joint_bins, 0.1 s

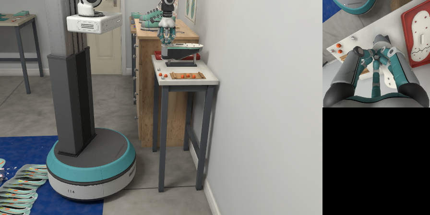R joints -29 24 121 0 33 -2, 454 223 977, 0 0 -100, 86 51 0, 19, tips 0 -18 147, 17 -6 146, 10 14 146, -11 14 146, -17 -5 146. Torso joints 772. Camera 830 -1531 1379, -20 88 -43, 97 23 3

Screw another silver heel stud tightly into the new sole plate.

128 128 128 128 128 88 31 128 128 128 128 128 128 128 128 128 128 128 128 128 128 128 128
